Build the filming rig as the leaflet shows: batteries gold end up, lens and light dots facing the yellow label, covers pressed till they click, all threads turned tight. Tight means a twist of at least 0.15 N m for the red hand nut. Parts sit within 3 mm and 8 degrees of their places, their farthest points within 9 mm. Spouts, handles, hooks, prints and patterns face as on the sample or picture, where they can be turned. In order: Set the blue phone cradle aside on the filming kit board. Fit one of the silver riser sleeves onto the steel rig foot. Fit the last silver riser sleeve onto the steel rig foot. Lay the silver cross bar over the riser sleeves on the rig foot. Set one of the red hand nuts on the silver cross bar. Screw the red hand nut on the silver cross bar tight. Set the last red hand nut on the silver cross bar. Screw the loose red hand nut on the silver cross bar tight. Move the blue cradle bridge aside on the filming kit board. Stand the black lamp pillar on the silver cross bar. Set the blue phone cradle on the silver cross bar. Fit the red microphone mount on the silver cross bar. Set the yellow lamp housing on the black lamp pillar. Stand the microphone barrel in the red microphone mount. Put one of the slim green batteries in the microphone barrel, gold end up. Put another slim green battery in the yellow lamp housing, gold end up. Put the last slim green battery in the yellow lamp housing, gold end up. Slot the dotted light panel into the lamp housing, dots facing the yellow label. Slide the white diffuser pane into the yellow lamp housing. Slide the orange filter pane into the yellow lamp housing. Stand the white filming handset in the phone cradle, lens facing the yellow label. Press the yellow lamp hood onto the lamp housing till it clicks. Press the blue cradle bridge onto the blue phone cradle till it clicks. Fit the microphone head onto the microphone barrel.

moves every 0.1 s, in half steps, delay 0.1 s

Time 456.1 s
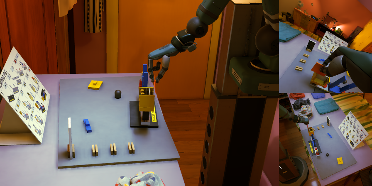C528 R516660578487597481401489513000t516540624i518553625m506545562e604542594

R500502513503500503500
R498506528505502509500
R496508535507502510500
R494510535507502510500
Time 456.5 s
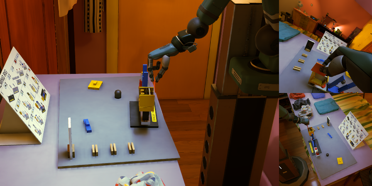C528 R516660581484597482402486513000t516540624i518553625m506545562e603542594

R493514525505502509500
R495516512
R497510505502500501500
hold
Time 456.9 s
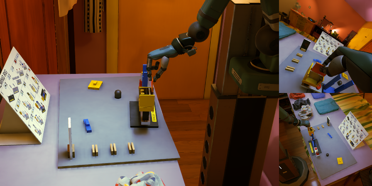C528 R514663586478596486403480514000t516540624i518553625m506545562e599543595

hold
hold
hold
R500496500
R500486500e500486500
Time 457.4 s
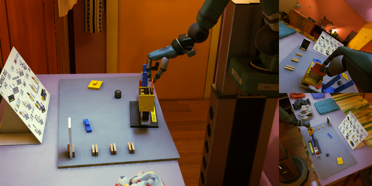C528 R514664586478597486403480513000t516540624i518553625m506545562e599543595

R500472500e498470501
R500458500e500460500
R500448500e511454501
R500450500e508454500
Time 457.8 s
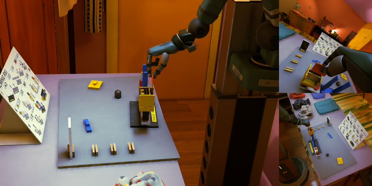C528 R514658586478597486403480513000t516540624i518553625m506545562e599538595

R500454500e504456501
R500458500e500458500
R500460500e498458501
R500460500e498458501
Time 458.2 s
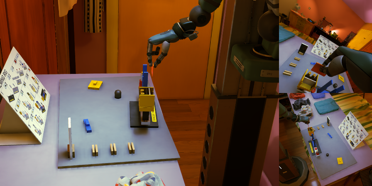C528 R514647586478597486403480514000t516540624i518553625m506545562e601528595

R500458500e500458500
R499458498e500458500
R500460500e498460501
R500466500e492462500
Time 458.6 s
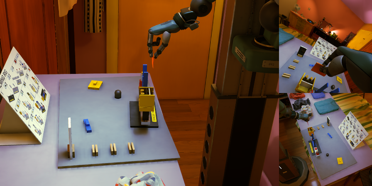C528 R514638586478597486403480513000t516540624i518553625m506545562e601519595

R500478500e485470498
hold
hold
hold
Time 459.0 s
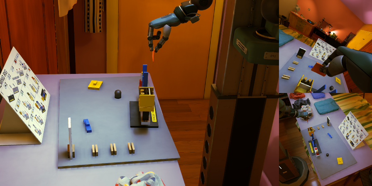C528 R514634586478597486403480514000t516540624i518553625m506545562e598513595

R502498499
hold
R500506500
R498522501
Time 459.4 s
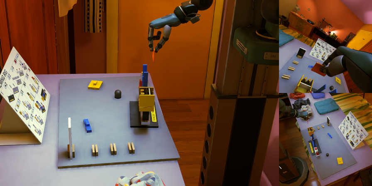C528 R514634586478597486403480513000t516540624i518553625m506545562e599513595

R498542501
R499562498t503512496i500492497
R502576499
R504580499
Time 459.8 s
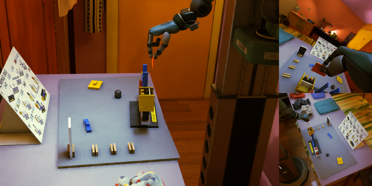C528 R514642586478597486403480513000t516540624i517553625m506545562e589517595

R504574499
R504564499
R504550501
R502536501
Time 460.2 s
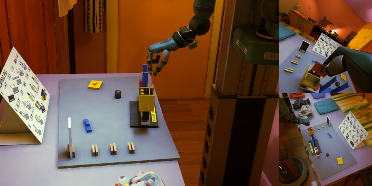C528 R515658586478597486403480513000t517540624i516553625m506545562e571527594

R502524499
hold
R500502500
hold
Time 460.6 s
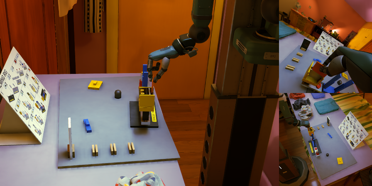C528 R515664586478597486403480513000t517540624i516553625m506545562e565531594

R500500500500500500500
hold
hold
R500486500
R500474500
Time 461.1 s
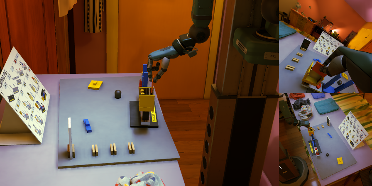C528 R515663586478597486403480513000t517540624i516553625m506545562e565532594

R502462499
R502456499
R500456500
R500464500t501511496
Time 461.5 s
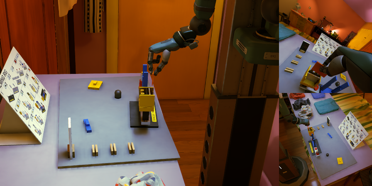C528 R515655586478596486403479513000t517540624i516553625m506545562e572526594

R500480500
hold
hold
B499500500
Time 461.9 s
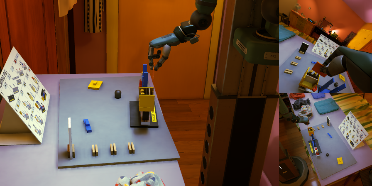C528 R515651586478597486403480513000t516540624i516553625m506545562e578522594

B490500500
B476500500
B463500500
B461500500
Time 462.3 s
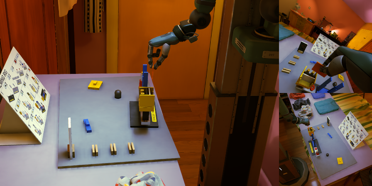C528 R514652592478597487403480513000t516540624i516553625m506545562e577522599

B470500500
R500500494 B486500500
hold
hold
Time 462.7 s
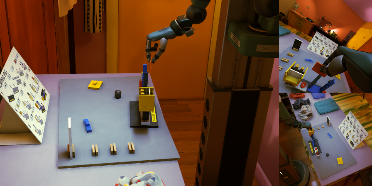C528 R513652603478596486403480513000t516540624i516553625m506545562e576522611

hold
hold
hold
hold
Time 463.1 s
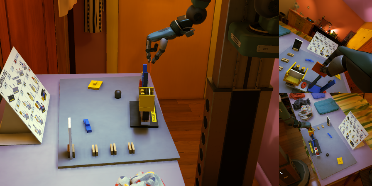C528 R513652603478597486403480513000t516540624i516553625m506545562e576522611

R502508485500496500500
R502518472500492500500
R504530455500488500500
R504538443499486498500
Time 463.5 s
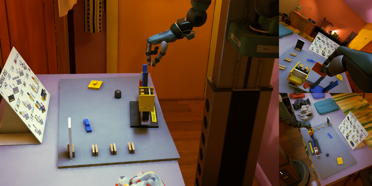C528 R514654599478597485403480510000t516540624i516553625m506545562e574523609

R505538444499486498500
R505532453500488500500
R504524465500490500500
R503518476500494500500
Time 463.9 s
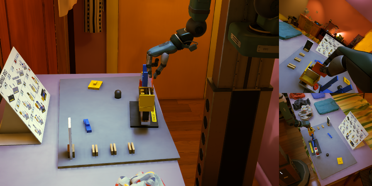C528 R515662588481597484402480500000t516540624i516553625m506545562e566529604

R502510487
hold
hold
R500500500500500500500
hold
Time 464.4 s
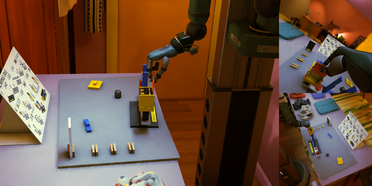C528 R515664586481597483402480498000t516540624i516553625m506545562e564531601

Rt500511496
hold
hold
hold
R502504499498502499500
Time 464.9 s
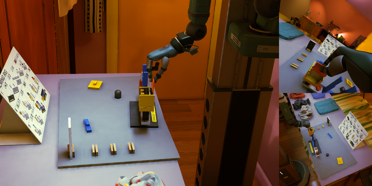C528 R515664586481597483402480498000t516540624i516553625m506545562e564532601

R502510499
R500512500
R498510501
R500510500
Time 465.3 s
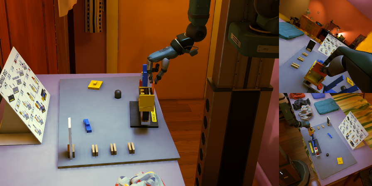C528 R515665586482597482402481499000t516540624i516553625m506545562e563533601

R502510499
R500510500
R500510500
R500512500
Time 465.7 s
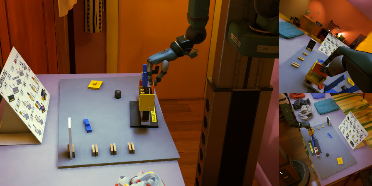C528 R515667586481597482402481499000t515540624i516553625m506545562e561535601

R500512500
R500512500
R500512500
R500512500
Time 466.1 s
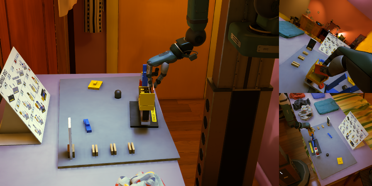C528 R515670586481597482402481499000t515540624i516553625m506545562e559537600

R500496500
hold
hold
hold
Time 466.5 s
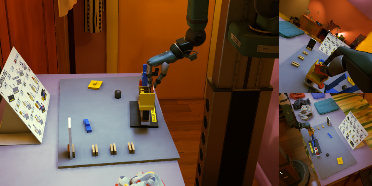C528 R515669586481597482402481499000t515541624i516553625m506545562e559537601

hold
hold
R501492498
R499482498
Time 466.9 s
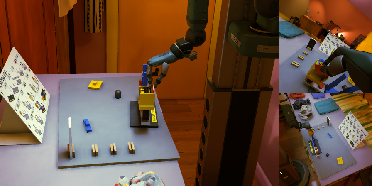C528 R515669586481597482402481499000t515541624i516553625m506545562e559537601

R500476500
R500478500
R500486500
hold
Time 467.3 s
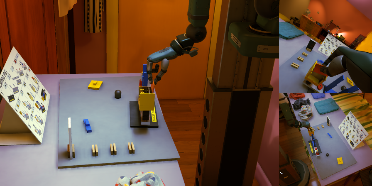C528 R515665586481597482402481499000t515540624i516553625m506545562e563533601

hold
hold
hold
R500486500
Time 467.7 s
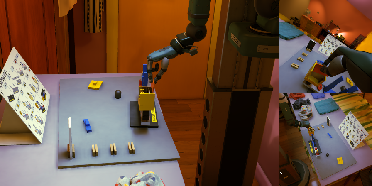C528 R515665586482597482402481499000t515540624i516553625m506545562e563532601

R500474500
R502462499
R502456499t503510496i502490496
R500458500
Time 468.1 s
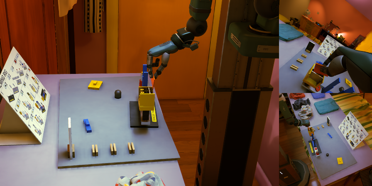C528 R515658586481597482402481499000t515540624i516553625m506545562e568528602

R500466500
R500480500
hold
hold
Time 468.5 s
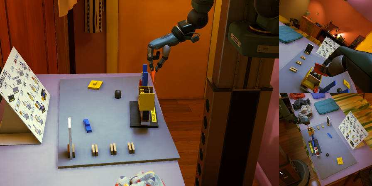C528 R515653586481597482402481499000t516540624i517552625m506545562e576523604

hold
B496500500
B483500500
B468500500
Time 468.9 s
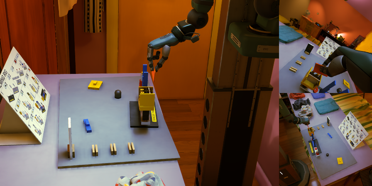C528 R515653587481597482402481499000t516540624i517552625m506545562e576523604

B458500500
B459500500
B469500500
B486500500
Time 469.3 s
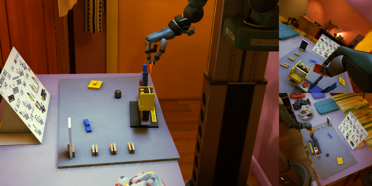C528 R513653604482597482402481499000t516540624i517552625m506545562e574523620

hold
hold
Rt502512496i501492497
hold
